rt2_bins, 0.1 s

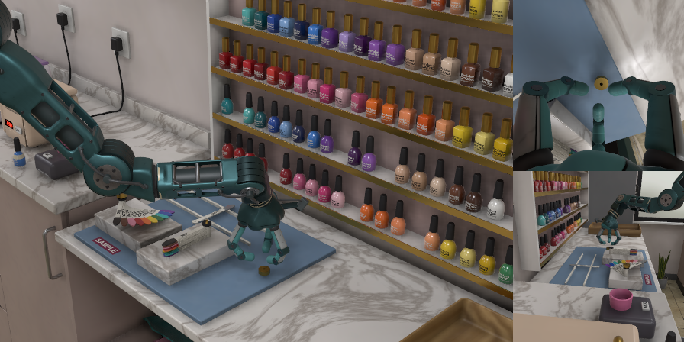R 456 -338 848, 2 -2 -100, -95 -32 -1, 34, tips 0 -25 137, 22 13 136, -22 13 137. Base. Camera -672 -1148 1709, 73 53 -43, 59 -81 -1

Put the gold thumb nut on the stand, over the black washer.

0 128 127 127 129 129 128 196 128 128 128 128 128 128 128 128 128 128 128 128
